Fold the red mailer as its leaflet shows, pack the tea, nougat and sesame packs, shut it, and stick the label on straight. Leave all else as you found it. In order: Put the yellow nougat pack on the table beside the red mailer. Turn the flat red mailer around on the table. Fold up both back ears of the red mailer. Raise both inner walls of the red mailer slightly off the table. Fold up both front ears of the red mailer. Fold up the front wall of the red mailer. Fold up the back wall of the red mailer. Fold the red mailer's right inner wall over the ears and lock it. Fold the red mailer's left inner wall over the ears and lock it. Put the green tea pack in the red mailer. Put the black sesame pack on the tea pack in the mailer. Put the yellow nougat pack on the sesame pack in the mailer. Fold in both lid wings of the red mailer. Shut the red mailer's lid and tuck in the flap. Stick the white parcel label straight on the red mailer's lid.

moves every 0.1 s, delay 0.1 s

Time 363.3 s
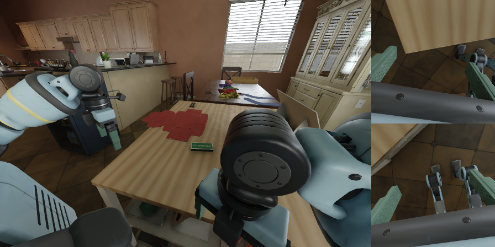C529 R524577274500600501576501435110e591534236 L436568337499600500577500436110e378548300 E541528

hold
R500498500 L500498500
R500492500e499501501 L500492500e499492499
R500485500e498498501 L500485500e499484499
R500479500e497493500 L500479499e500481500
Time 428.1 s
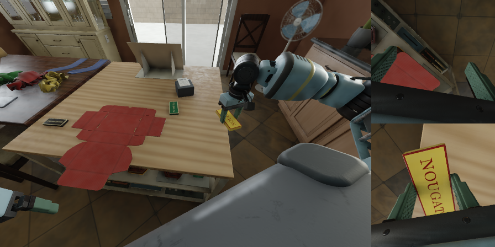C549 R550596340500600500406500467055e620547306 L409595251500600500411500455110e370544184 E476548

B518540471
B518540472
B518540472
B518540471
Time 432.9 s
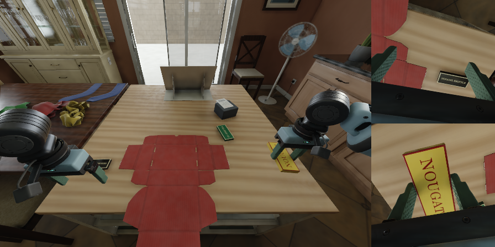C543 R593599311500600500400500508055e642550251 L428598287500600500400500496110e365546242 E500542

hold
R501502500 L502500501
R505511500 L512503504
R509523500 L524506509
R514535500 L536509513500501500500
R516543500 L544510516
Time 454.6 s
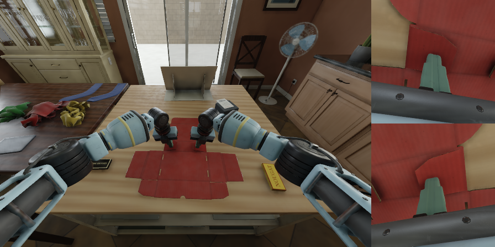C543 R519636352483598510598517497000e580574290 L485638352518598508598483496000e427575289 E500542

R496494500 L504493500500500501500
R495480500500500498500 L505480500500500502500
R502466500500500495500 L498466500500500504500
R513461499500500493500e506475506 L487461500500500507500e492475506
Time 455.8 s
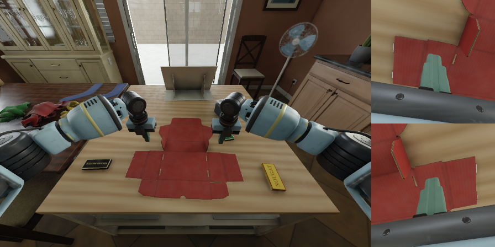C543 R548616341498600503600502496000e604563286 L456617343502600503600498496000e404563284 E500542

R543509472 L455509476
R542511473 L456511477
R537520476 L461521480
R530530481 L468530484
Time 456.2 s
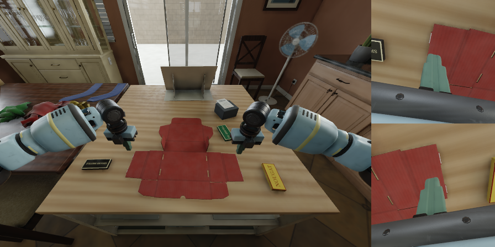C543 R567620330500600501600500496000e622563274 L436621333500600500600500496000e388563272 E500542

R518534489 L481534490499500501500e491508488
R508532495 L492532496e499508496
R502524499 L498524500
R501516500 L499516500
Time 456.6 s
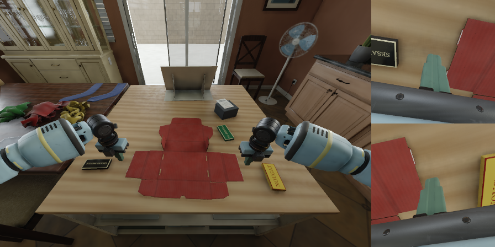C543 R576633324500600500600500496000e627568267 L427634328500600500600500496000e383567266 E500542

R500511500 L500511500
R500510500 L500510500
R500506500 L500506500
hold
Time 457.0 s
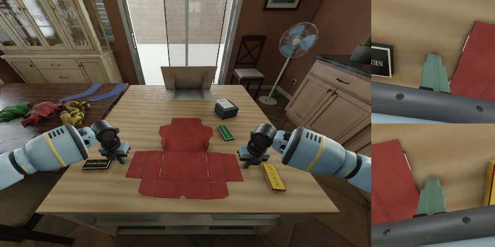C543 R576639324500600500600500496000e626570267 L427640328500600499600500496000e384569266 E500542

hold
R496501500 L505502500
R492500500 L511501499
R489500500 L517501498
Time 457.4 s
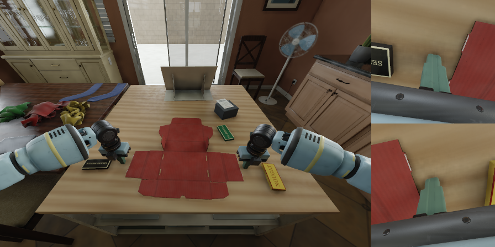C543 R574639324500600500600500496000e626571268 L429640328499600500600501497000e385570267 E500542

R492500501 L516501498
R493500500 L513501498
R494500500 L512501499
R495500500 L510501499
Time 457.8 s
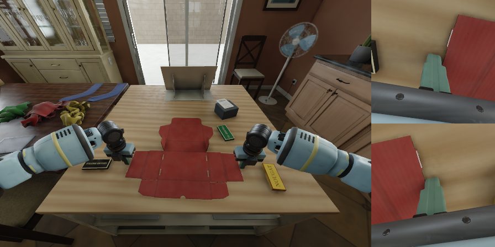C543 R571639324500600500600500496000e625571269 L433640327499600500600501497000e386570268 E500542

R495500501e497497504 L509500499
R495496501500499500500 L508497499
R495492501 L508492499
R493489500 L508488500
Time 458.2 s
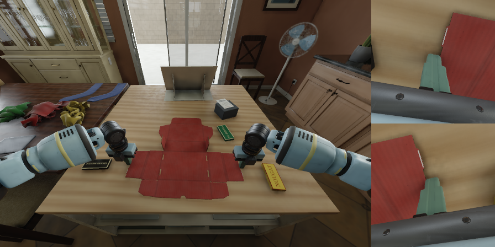C543 R571638324502600500600498497000e624570270 L435640327498600500600502497000e387571269 E500542

R491487500 L508487500
R490485500 L510485500
R488484501 L511484500
R487484501 L512484500
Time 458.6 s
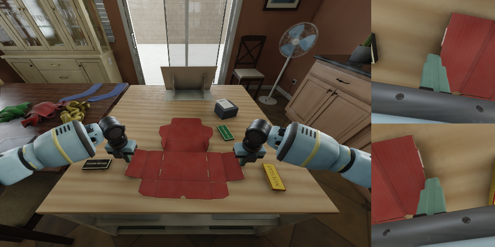C543 R570632324502600500600498497000e624568271 L436634327498600500600502497000e387569270 E500542

R485485501 L514485500e502493505
R484487501 L516486500
R486490501 L513489500
R502496500 L497496500
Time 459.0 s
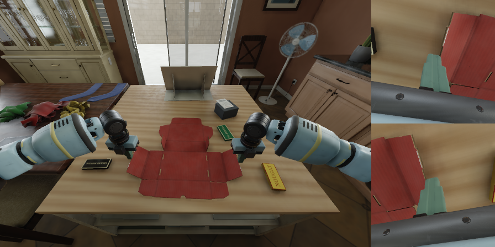C543 R565625324502600500600498497000e622566273 L441626327498600500600502497000e388565272 E500542

R520502497 L479502499
R527503486 L472503488
R524503472e526493473 L473502474
R514501460 L483501461
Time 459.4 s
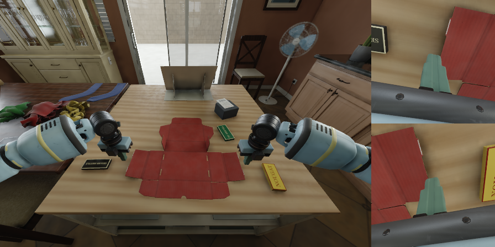C543 R573626320500600500600500497000e627566268 L433627323499600500600501496000e383565267 E500542

R502500455 L495500455
R490503457 L507504456
R479506467 L518506465
R467511481 L531511478e508507509
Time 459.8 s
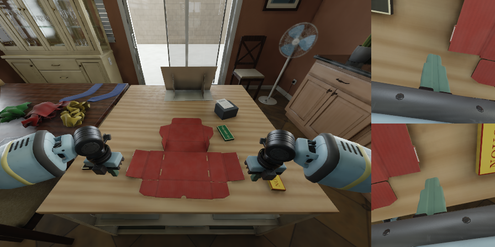C543 R572628302500600500600500497000e636565258 L432629305499600500600501496000e374565256 E500542

R460514494 L539514491
R466517500 L534517498
R479518501e485510513 L522518499
R490515500 L510515499
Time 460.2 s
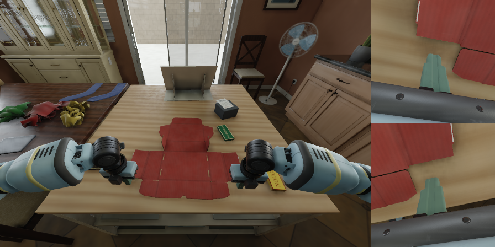C543 R558634299501600500600499497000e628571265 L446635301499600500600501496000e380569261 E500542

R496512500 L504512499
R499510500 L500510500
R500509500 L500509500
R500506500 L500506500
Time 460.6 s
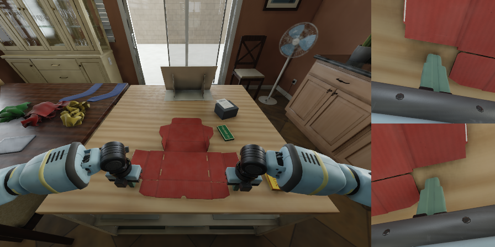C543 R556639299500600500600500497000e626574266 L448640301499600500600501496000e382573263 E500542

hold
hold
R495502500 L507502500
R490501501 L514501500
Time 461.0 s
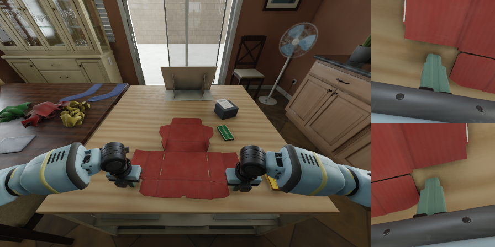C543 R556639299501600500600499497000e626574267 L448640301499600500600501497000e382573263 E500542

R487501501 L516501499
R489501501 L513501499
R491501501 L512501499
R492500501 L511500500
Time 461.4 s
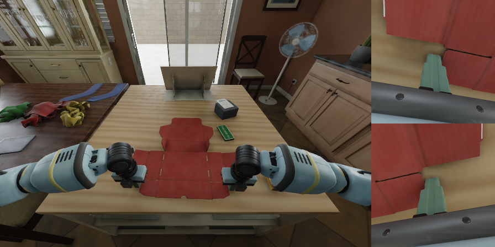C543 R552639300501600500600499497000e622575269 L454640301499600500600501497000e386575266 E500542

R494496500 L507496500
R493492500 L507492500
R493488500 L508488500500500498500
R492486500 L509486499
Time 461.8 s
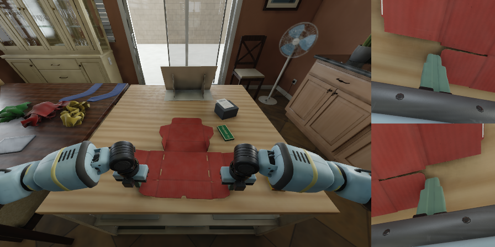C543 R551637299502600500600498497000e622574270 L455637301498600500600502497000e387574267 E500542

R490484501 L510484499
R489483501 L511484499e503492507
R487484501 L512484500
R489487501 L511487500
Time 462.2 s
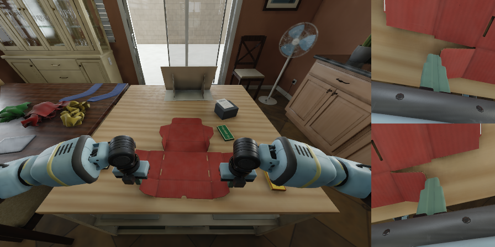C543 R548630300502600500600498497000e620572273 L458630301498600500600502497000e388571270 E500542

R499496500 L501497500
R511507500e511497491 L489507500
R514516500 L485516500
R511519500 L488519500
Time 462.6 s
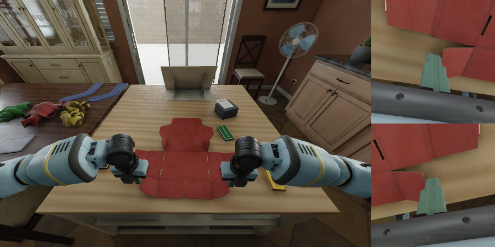C543 R551630299501600500600499497000e621572271 L456631301499600500600501497000e387571269 E500542

R507517499 L493518500
R503512500 L497512501
R498507500 L502507501
R494504500 L506504500
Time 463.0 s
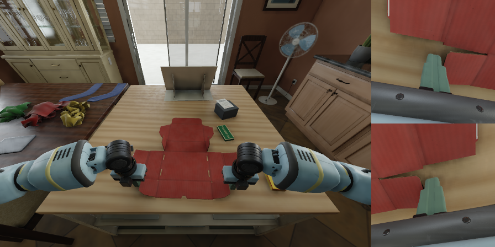C543 R552637299500600500600500497000e623574269 L454638301500600500600500497000e386573266 E500542

R492502501 L508502499
R492500501 L508500499
R490492500 L511492499
R487484500 L514484499
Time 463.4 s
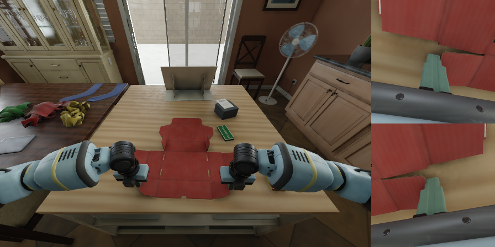C543 R551637300502600500600498497000e621575270 L456638301499600500600501498000e387574267 E500542

R483481501 L518481499
R480481501 L520482499
R477484501 L523485499
R476489501e484497514 L524489499
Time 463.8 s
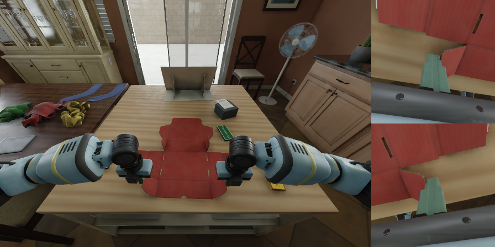C543 R543628300501600499600499497000e616573275 L463629301499600500600501497000e392572272 E500542

R476491502501500501500 L524490499
R476492501 L524492499500500499500e517498514
R475498501500500504500 L525498499500500496500
R474503501500500507500 L526503499500500494500
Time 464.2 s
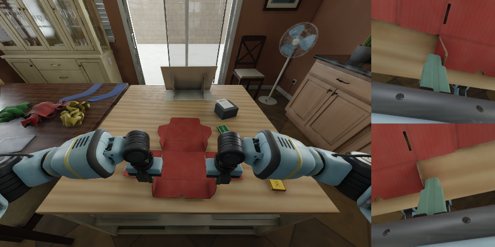C543 R534625300500600500600500497000e610572279 L472626300500600500600500497000e397572276 E500542

R476509501501500508500 L524509500500500492500
R478514501501500508500 L522514499500500492500
R481518500500500507500 L518518499500500492500
R485521500500500507500 L515520499500500493500
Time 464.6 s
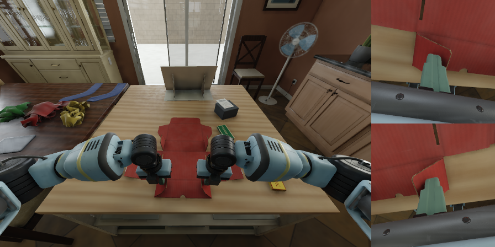C543 R523630300487599500599513497000e605578280 L483631300513599500599487497000e402578277 E500542

R490522500 L510521500499500496500
R494520500500500502500e497507497 L507520499
R497512500 L503512500500500499500
R499503500 L502504500
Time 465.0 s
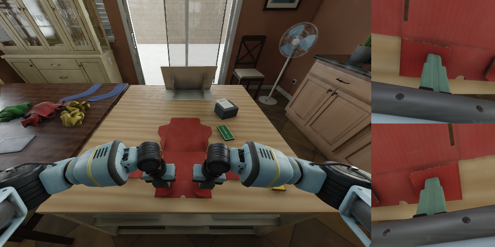C543 R520637301483599501599517497000e604582279 L486638300516599499599484497000e403582276 E500542

R496492500500500499500 L504492499500500500500
R495477500500500498500 L505478499500500502500
R503464500500500495500 L497465501500500505500
R513460500500500493500 L487461501500501507500e499476511
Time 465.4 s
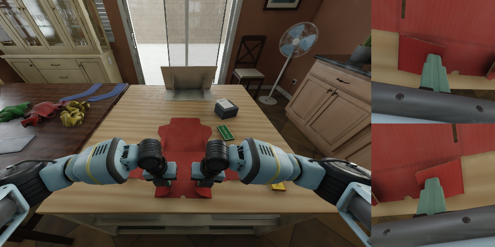C543 R520629300487599501599513497000e603578281 L486629300513599500599487497000e405578278 E500542

R515463498500498494500 L485463502501503506500e496475509
R512467497499495495540 L487468504501506504540e495479506
R505476494499489497540 L493477506501511501540
R499486491500484499540 L498486508502516499540
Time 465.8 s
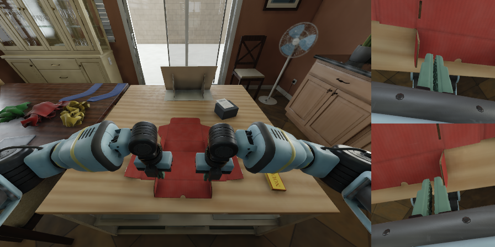C543 R525614299494600500600506506020e604570284 L481615301508600500599492488017e403569281 E500542

R496493489500482500540e498492503 L500492511503518499540
R496495488500481500530 L501494513503518498540
R496497487500481500500 L501496513503518498532
R495500486500482500500 L501498512503518498500
